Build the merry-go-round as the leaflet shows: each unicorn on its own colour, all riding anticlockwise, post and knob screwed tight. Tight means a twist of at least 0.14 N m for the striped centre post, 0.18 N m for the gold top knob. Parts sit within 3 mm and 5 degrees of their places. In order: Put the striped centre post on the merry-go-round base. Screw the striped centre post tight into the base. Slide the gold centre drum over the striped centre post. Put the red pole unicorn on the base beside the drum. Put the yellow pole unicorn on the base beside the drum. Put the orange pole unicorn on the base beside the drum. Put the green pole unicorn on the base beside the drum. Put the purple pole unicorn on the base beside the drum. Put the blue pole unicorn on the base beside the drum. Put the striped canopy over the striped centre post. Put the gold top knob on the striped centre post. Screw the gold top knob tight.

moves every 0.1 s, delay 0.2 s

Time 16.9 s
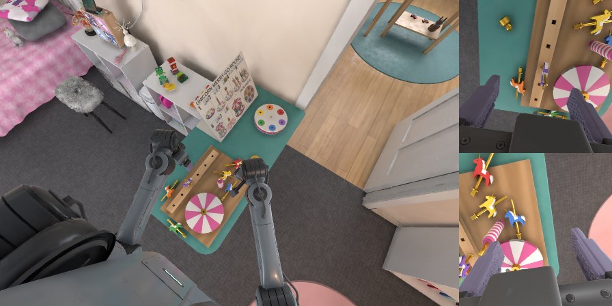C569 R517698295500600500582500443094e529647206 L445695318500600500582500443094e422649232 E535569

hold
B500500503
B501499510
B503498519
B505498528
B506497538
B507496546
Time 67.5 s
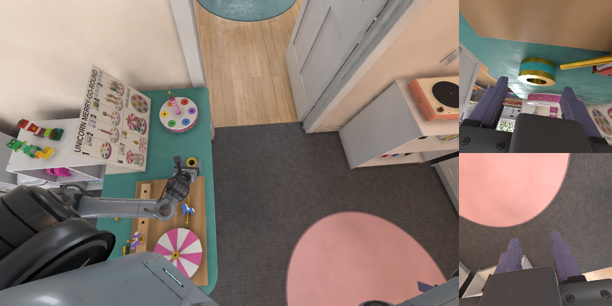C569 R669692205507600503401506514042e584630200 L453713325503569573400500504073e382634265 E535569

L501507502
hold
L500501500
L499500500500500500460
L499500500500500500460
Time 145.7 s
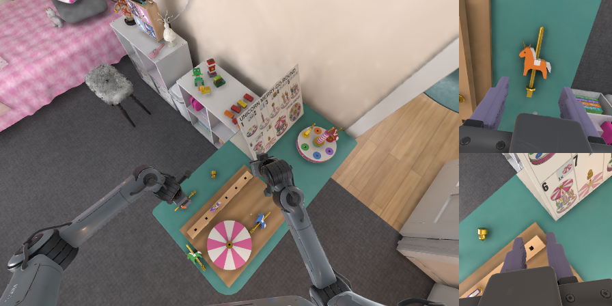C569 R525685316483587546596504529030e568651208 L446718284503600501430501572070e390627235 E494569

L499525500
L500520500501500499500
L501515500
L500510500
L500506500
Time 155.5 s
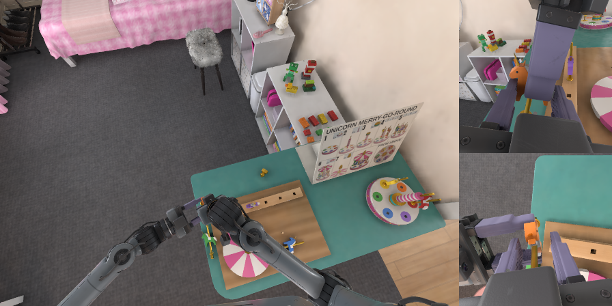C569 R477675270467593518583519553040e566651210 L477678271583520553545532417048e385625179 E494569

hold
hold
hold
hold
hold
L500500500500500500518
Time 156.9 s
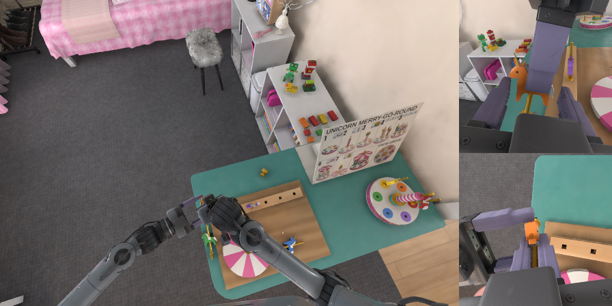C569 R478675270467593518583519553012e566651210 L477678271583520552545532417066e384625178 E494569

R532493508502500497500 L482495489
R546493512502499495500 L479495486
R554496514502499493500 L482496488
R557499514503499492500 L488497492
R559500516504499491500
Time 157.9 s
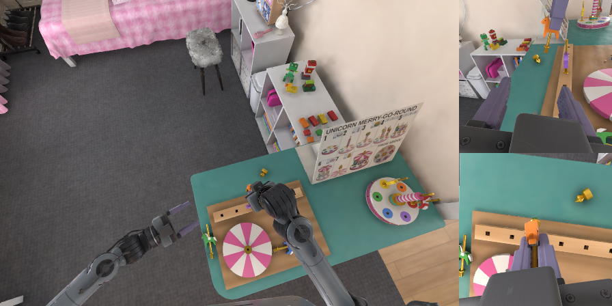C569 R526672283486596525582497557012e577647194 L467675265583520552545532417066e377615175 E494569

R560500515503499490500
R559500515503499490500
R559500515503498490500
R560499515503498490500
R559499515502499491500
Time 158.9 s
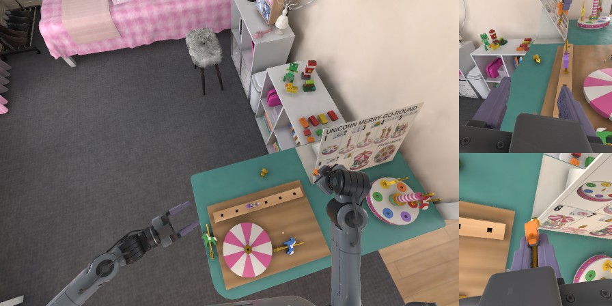C569 R594672299517593533571465561012e569649197 L467676265583520552545532417066e377615175 E494569

R557500502495498500500
R559499501495498500500
R559499501494498500500
R558499501494498500500
R558498501494498501500
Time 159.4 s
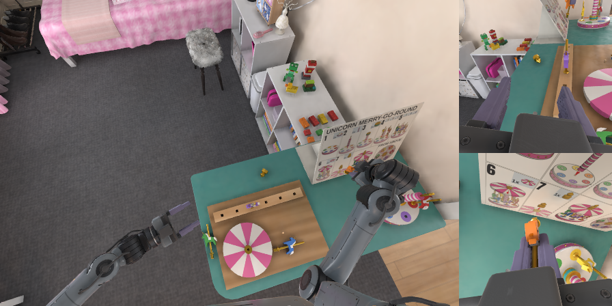C569 R622671301516595527569470566012e564651220 L467676265583520553545532417066e377615175 E494569

R558498501494498501500
R558499501495498501500
R558499501495498501500
R557499501495498501500
R555499500495498501500
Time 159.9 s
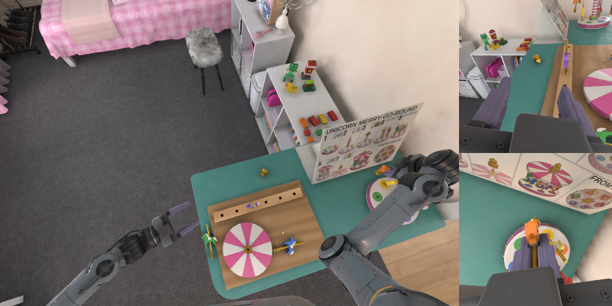C569 R654671301513598517566479572012e584646238 L467676265583520552545532417066e377615175 E494569

R548504497495498502500
R540511495495499502500
R530520491496500503500
R521525488496500504500
R516527488496500505500
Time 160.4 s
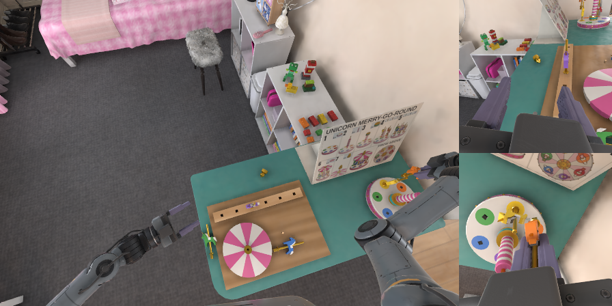C569 R682675299508600506565490576012e604635245 L467676265583520552545532417066e377615175 E494569

R514524489497500505500
R511517492498500503500
R506511495498500502500
R502506498
hold
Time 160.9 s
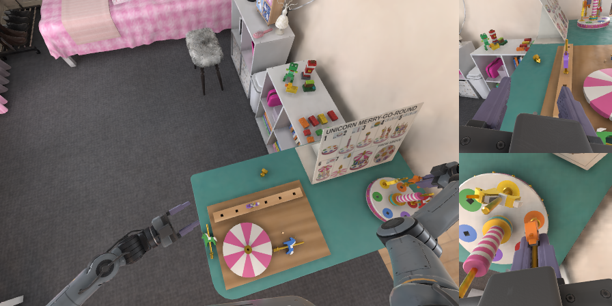C569 R689686294500600501565500576012e612629246 L467676265583520552545531417066e377615175 E494569

hold
hold
R500500499
R501500499
R502501499500499500500
R502503499
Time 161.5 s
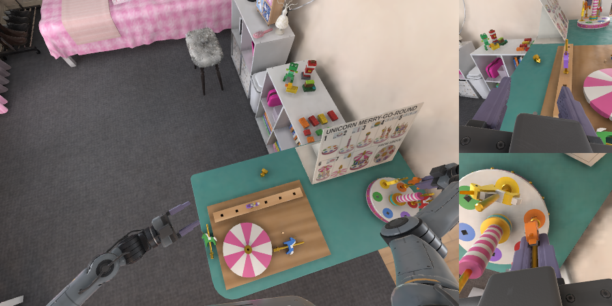C569 R689687294500600500565500576012e612629246 L467676265583520552545532417066e377615175 E494569

R500505500
R499505500
R500505500
R501505500
R501505500
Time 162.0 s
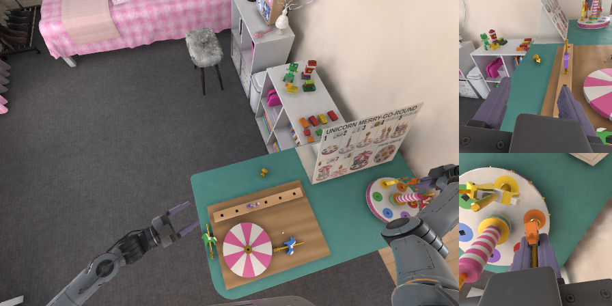C569 R689690294499600501564500576012e613629246 L467676265583520552545532417066e377615175 E494569

R501505500500500499500
R500504500
R501504500
R501505500
R501505500
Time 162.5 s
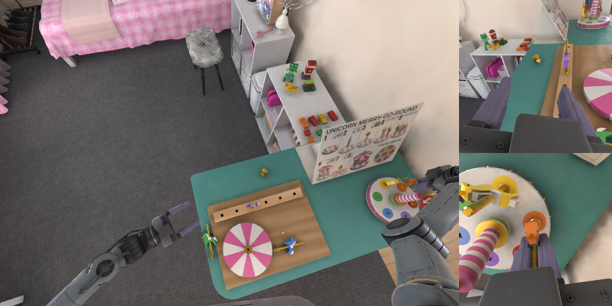C569 R689692294500600501564500576012e613629246 L467676265583520552545532417066e377615175 E494569

R501506500
R500500500
hold
hold
hold
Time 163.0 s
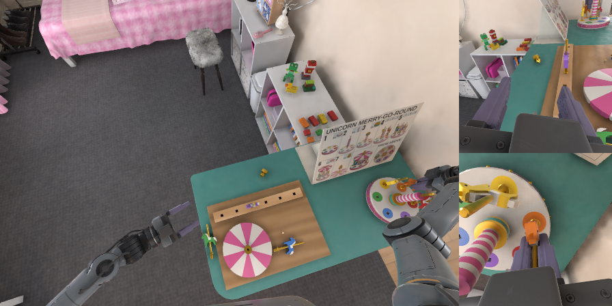C569 R689692294500600501564499576012e613629246 L467676265583520552545532417066e377615175 E494569

hold
hold
R501500499500500500518
hold
hold
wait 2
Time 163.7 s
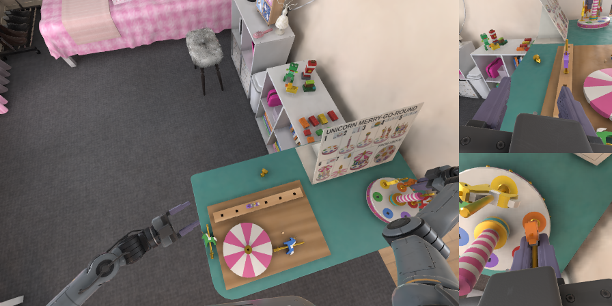C569 R689692294499600501564500576012e613629246 L467676265583520552545532417066e377615175 E494569

hold
R500497500
R500489500
R500479500
R500468501
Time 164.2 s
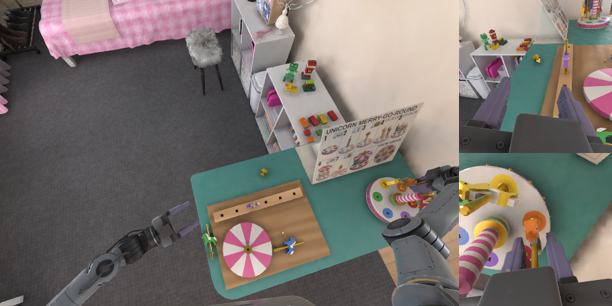C569 R689690293500600501564500576030e613629246 L467676265583520552545532417066e377615175 E494569

R500466501
R500473500
R500484499
R500493500
hold
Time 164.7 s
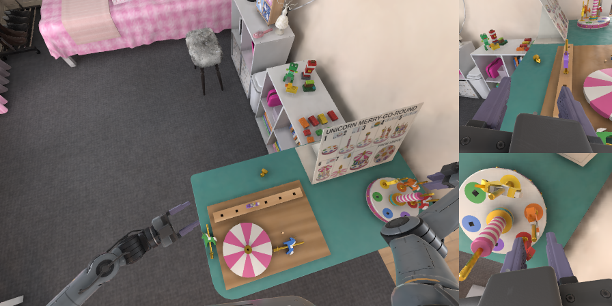C569 R689676293500600501564499576030e612629246 L467676265583520552545532417066e377615175 E494569

R500500500
hold
R500499500 L500498500
R500494500e499494500 L500493500e500493500
R500485500e499485500 L500486500e500485500
R500478500e500480500 L500479500e500479500
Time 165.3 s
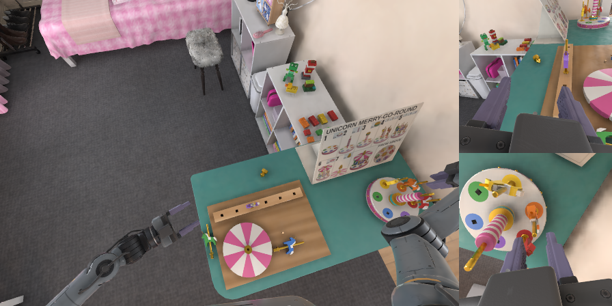C569 R689675294500600501564500576030e612628246 L467675265583520552545532417066e377614175 E494569

R500474500e500479500 L500474500e498477499
R500476500e500479500 L500475500e498477499
R500480500e500479500 L500479500e500479500
R500480500e500479500 L500480500e501480500
R500479500e500479500 L500479500e500480500
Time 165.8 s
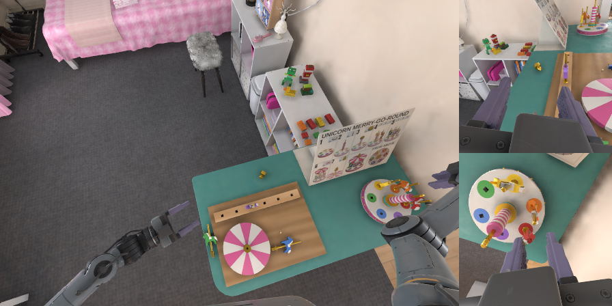C569 R689674294500600501564500576030e612627246 L467674265583520552545532417066e377613174 E494569

R500480500e500480500 L500480500e500480500
R500481500e500480500 L500481500e500481500
R500485500e500480500 L500485500e502483501
R500492500e500486500 L500492500e502489501
hold
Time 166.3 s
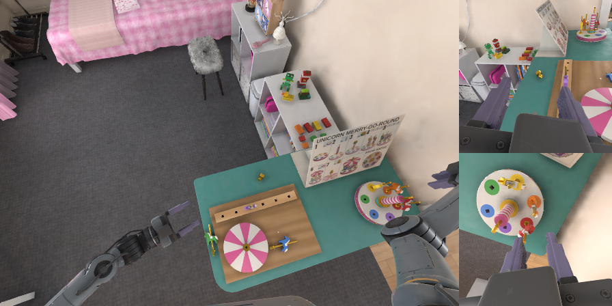C569 R689674293500600500564500577030e612627246 L467674265583520552545532417066e377614174 E494569

hold
hold
hold
L502504498495499501504
L505510495489498501500
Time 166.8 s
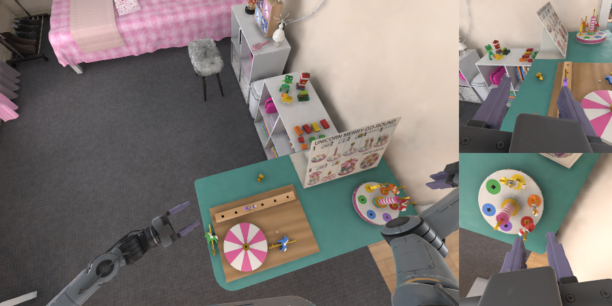C569 R689675293500600501564500576030e612629246 L467675265583520552545532417066e377615175 E494569

L509517491480496502500
L512524488472494503500
L513527486468492504500
L514528486468490506500
L514528485468487507500
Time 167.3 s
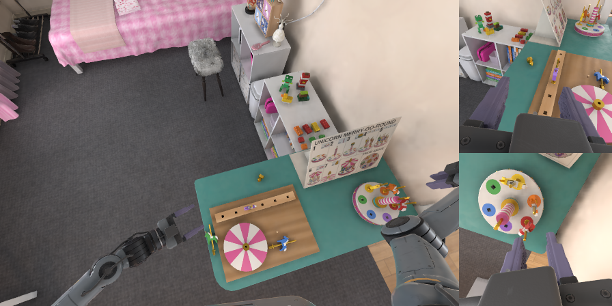C569 R689675293500600501564500576030e612629246 L472686260577544546553498415070e380618174 E494569

L513529484469485507500
L511528484471483508500
L508527483472482510500
L506526481474480511500
L504525482476478512500
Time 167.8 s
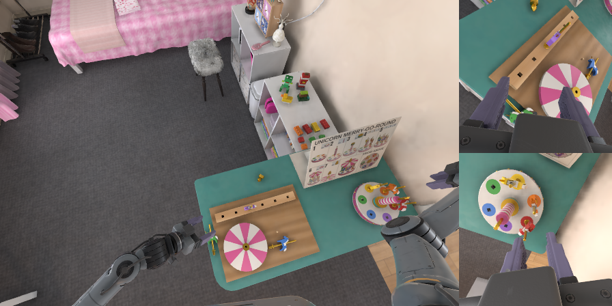C569 R689675293500600501564500576030e612629246 L478700252559574533574467442070e391628173 E494569

L503524480478476513500
L502523481480476515500
L501522481482476515500
L501520483485477514500
L500515486490482512500
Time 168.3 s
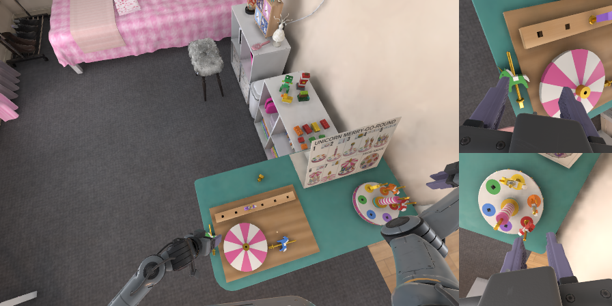C569 R689675293500600501564500576030e612629246 L480715241524596514597475500070e409637169 E494569

L500509491494489508500
L498504496497495504500
hold
L500500500
hold
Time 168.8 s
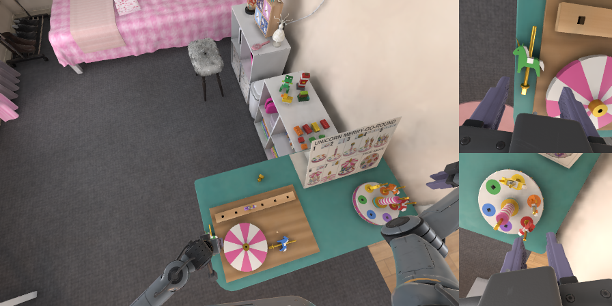C569 R689675293500600501564500576030e612629246 L481719236510599506597489521070e411640173 E494569

L500501500500500500494
L500505501
L499510502499500499500
L498518503
L498526503498500499500
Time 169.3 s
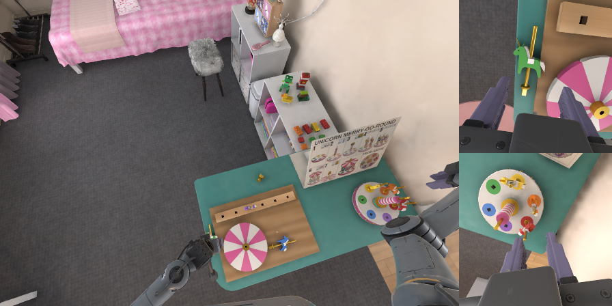C569 R689675294500600501564500576030e612629246 L480722237511599506597488521070e413641173 E494569

L498527504498500499500
L500525502
L500520501499500499500
L500515501
L501510501
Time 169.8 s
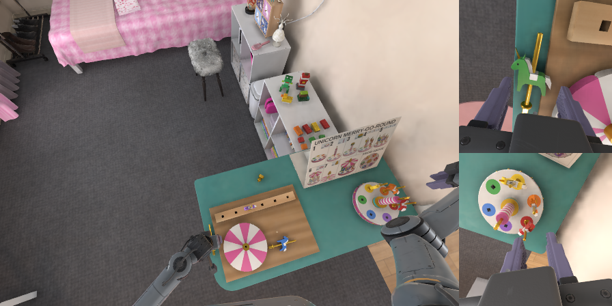C569 R689675293500600501564500576030e612629246 L480736238513599503597487521064e419643174 E494569

L501506500
L501503500
hold
hold
L500500500500500500460
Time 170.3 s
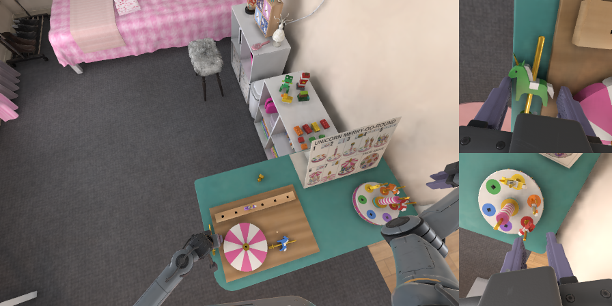C569 R689675293500600501564500576030e612629246 L480738238513599503597487521064e420644175 E494569

L499500500500500500460
L500500500500500500460
L500500500500500500460
L500500500500500500460
L500500500500500500490
L500500500500500500490
L500500500500500500490
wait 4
R492500501501505499510 L500494500
R482501502502511499500 L500488501e494497499
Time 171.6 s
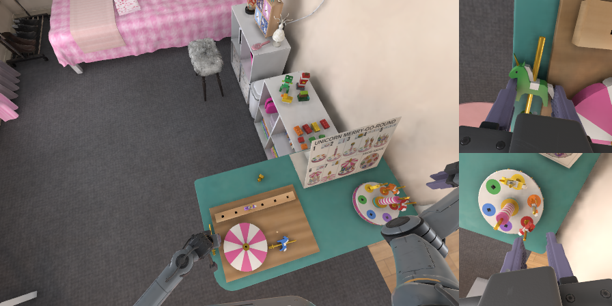C569 R689675293500600501564500576030e612629246 L480738238513599503597487521048e420644175 E494569

R467503504504518499500 L501481503502501499500e492497498
R455503507505525499500 L505474509505503498500
R447504507506530499500 L512472520510507495500
R445503507507532499500 L519474532515511491500
R444503508508532501500 L525476541520514489500
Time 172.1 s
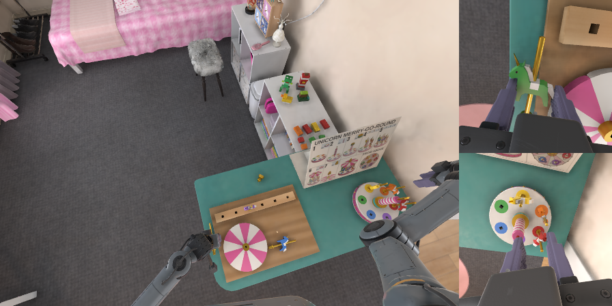C569 R670676296504600508588493546040e595641241 L483727243517598510597482514048e416642175 E494569

R444503508508532502500 L528477544523515489500
R444503508509532502500 L529476546526515491500
R444503508509532503500 L529476546527515492500
R444503508509531504500 L528476545527513493500
R445503508510531504500 L528477544528512493500
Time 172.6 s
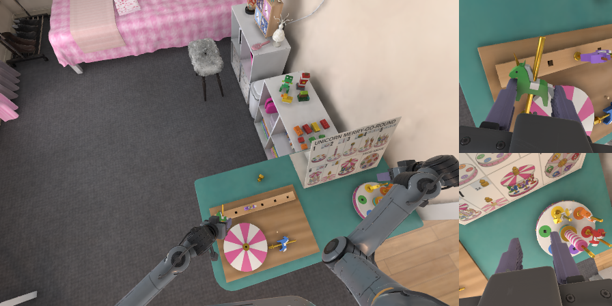C569 R639677300510598520599492485040e574650227 L498714267540581542591467476048e411644186 E494569

R445503507510531506500 L529480542529511495500
R444502506509531508500 L528483541530510496500
R444499507506531510500e515497475 L528484540531508497500
R443498506504530513500e526496484 L527485539531506497500
R443497506503529515500 L528486538531505498500
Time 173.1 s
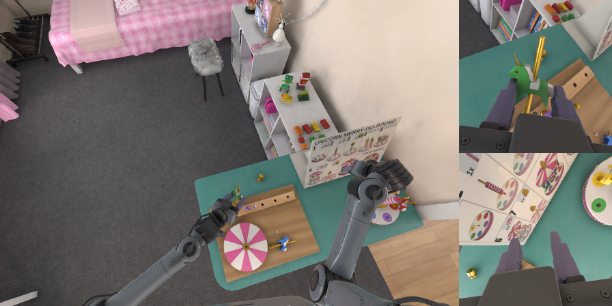C569 R608678303513595528573510432040e571651210 L513704290557546568581483444048e417648198 E494569

R442496505501530516500 L527486538530503499500
R442495506500530516500 L525486536529501500500
R443496506499530515500 L523488532527500500500
R442496506498530515500 L517491523521500500500
R442496505497530515500 L511494515513499500500
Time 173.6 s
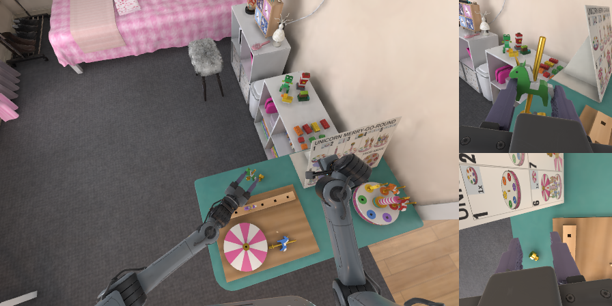C569 R576677306502597525519525405040e585648212 L527696310561504579578516439048e435650213 E494569

R441495505496530515500 L504497507506499500500
R442495506496530514500
R445496506495529513500
R449496506495527513500
R462496505496520509500
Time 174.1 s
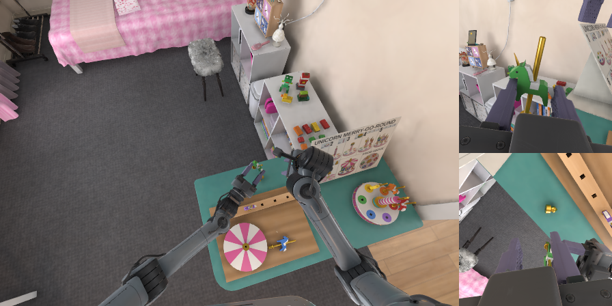C569 R544675308489597521459515410040e584648226 L529694314561494579578524442048e442650217 E494569

R476497503497513506500
R490499501
R497500500500502501500
hold
hold
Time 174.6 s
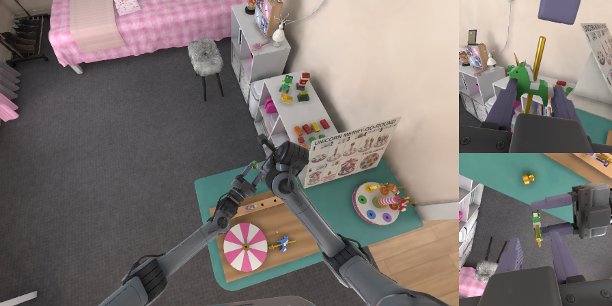C569 R532674309484597519439506421040e579648231 L529694314561494579578524442048e442650217 E494569

R500504501
R498511502
R496520503501500499500
R496527505501500498500 L500500500
R495529506
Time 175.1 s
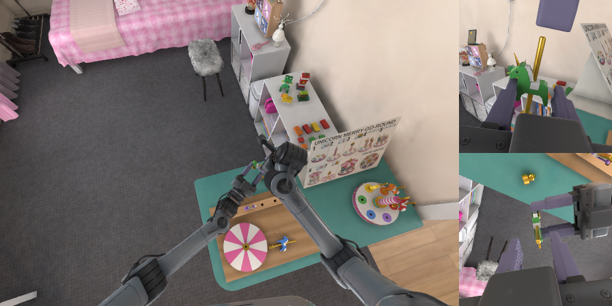C569 R531677310484597520439506421040e575650228 L529694314561494579578524442048e442650217 E494569

R495528506501500499500
R496521504
R498514502501500499500
hold
R500502500
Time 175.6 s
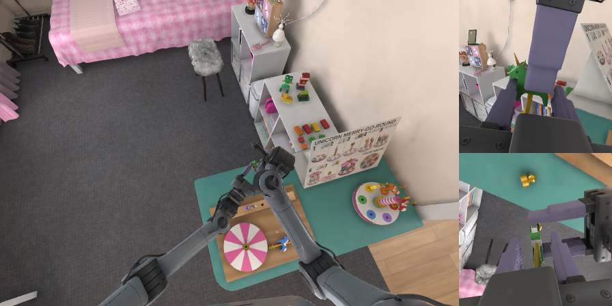C569 R529691312486597521439509421040e559651223 L529694314561494579578524442048e442650217 E494569

hold
R500500500500500500460
hold
hold
hold
hold
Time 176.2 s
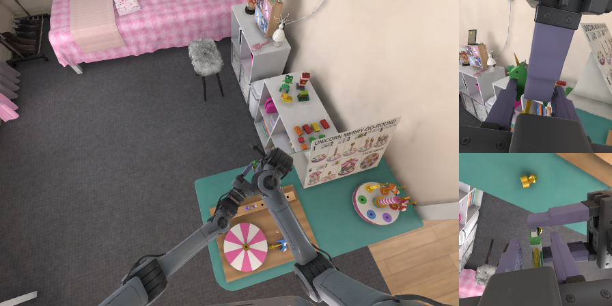C569 R529692312487597521439509421040e559651222 L530694314561494579578524442048e442650217 E494569

hold
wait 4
L500500500500500500518
hold
hold
hold
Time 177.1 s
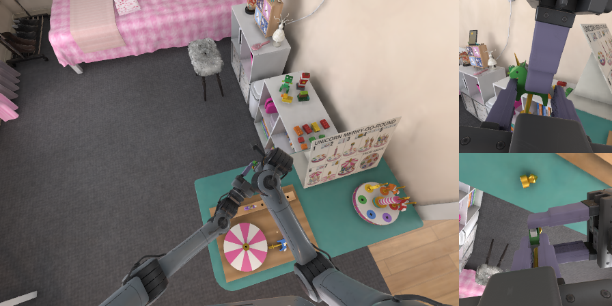C569 R529692312487597521439509421012e559651222 L529694314560493580578524443048e442650217 E494569

hold
hold
R502497502 L498500498
R507493505500500499500 L495501494
R518491505500496498500 L490502487
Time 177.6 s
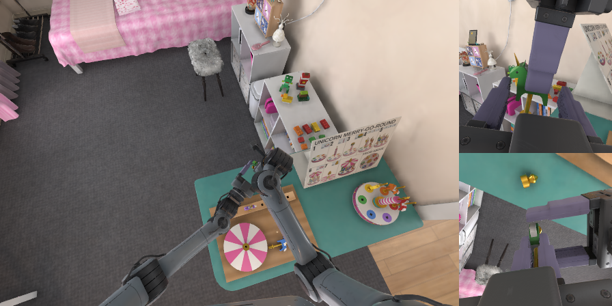C569 R529691312487597521439509421012e559651223 L529694314560493579578524442066e442650217 E494569

R531491503500491495500 L486501480
R542494497500485492500 L485502479
R550500490500479489500 L489501484
R555505486499476488500 L494500491
R556506485499475487500
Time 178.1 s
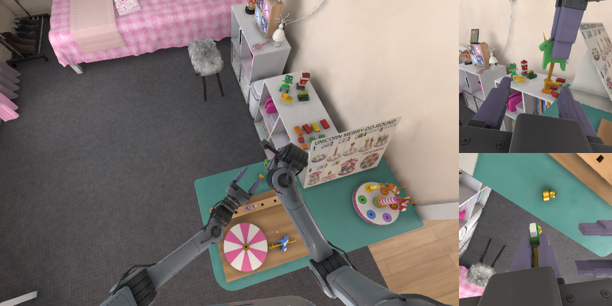C569 R548688312494598520460516410012e572651222 L523695305560494579578524442066e434651210 E494569

R556506485498474487500
R556506484497474487500
R556506484496475488500 L500500500
R556506485495475488500
R555506485494475489500
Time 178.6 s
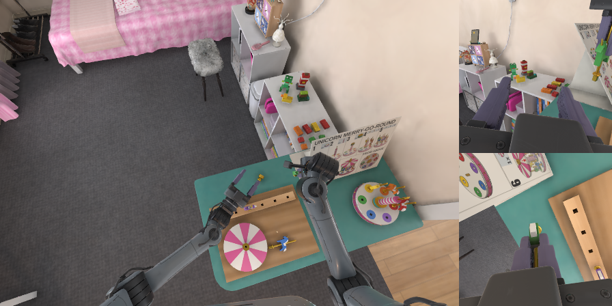C569 R579691304509598516511515402012e580649210 L522695304560494579578524442066e433651209 E494569

R555507485494475490500
R554509486494475493500
R553512487493475497500
R552513489493475500500
R552514489493474502500
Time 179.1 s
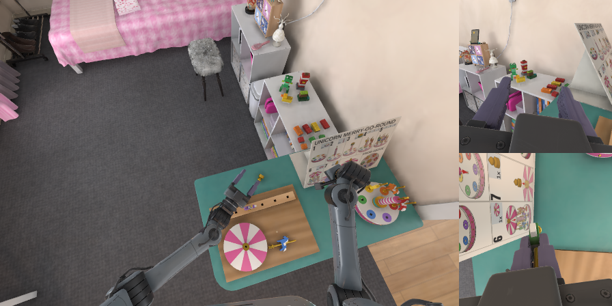C569 R609696296516598511557500418012e574650206 L522695304560494579578524442066e433651209 E494569

R552515489493474503500
R551516489493475504500
R551515490494475504500
R551514490496475504500
R548514490497477504500
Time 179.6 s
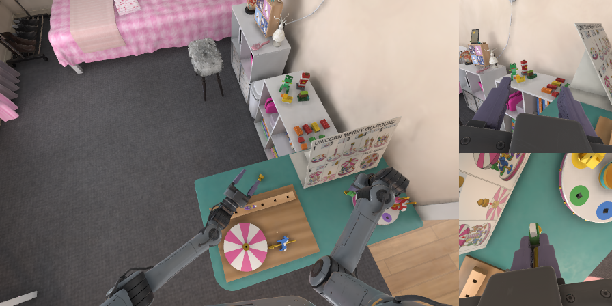C569 R640705290505600503591497459012e572651223 L522695304560494579578524442066e433651209 E494569

R542513491497482504500
R532511493498488502500
R521507495
R510504497500499500500
hold
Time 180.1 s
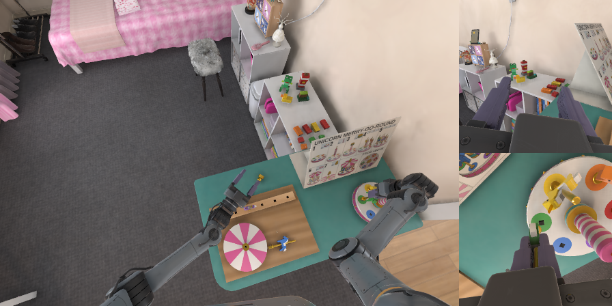C569 R658711286499600500598501482012e585647232 L522695304560494579578524442066e433651209 E494569

hold
hold
hold
R500501501
R500502501500499500500
R501502501
